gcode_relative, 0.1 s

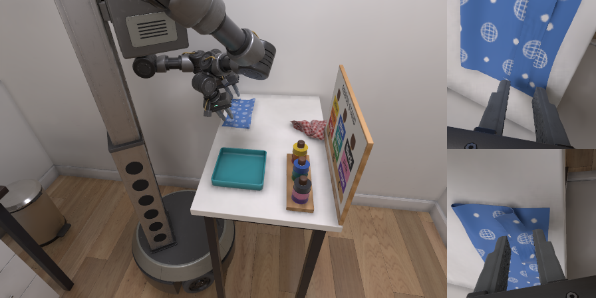R 307 34 819, 45 9 -89, -80 49 -36, 26. L 415 207 818, 39 -3 -92, -79 49 -36, 26. Base. Camera -34 -901 1451, 24 73 -63, 93 -36 -6

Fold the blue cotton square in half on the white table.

T1 G91 G1 X-2.4 Y1.9 Z1.5
T2 G91 G1 X-2.7 Y1.6 Z1.4
